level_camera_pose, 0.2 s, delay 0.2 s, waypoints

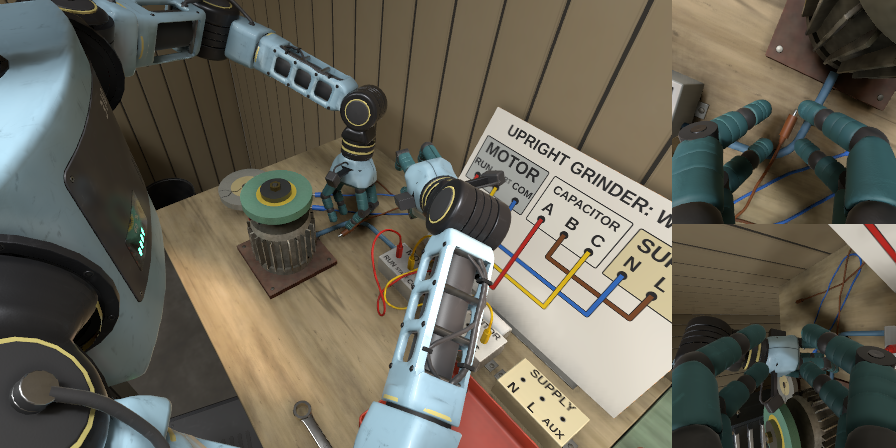R 117 423 514, -9 46 88, 24 87 -43, 27, tips 19 -22 131, 19 22 131, -19 22 131, -19 -21 131. L 11 586 591, -14 97 -21, -84 0 54, 20, tips 19 19 131, 19 -18 131, -19 -17 131, -19 17 131. Base. Camera 1453, -1 72 70, 100 2 0
R529606379491546588524587457027t500500500i500500500m500500500r500500500 L503646398486597479416500554020t500500500i500500500m500500500r500500500 B500500500

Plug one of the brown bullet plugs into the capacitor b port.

R530606378491546588524587457027 L503656397487597479415500552016t500498500i500502500m500502500r500498500
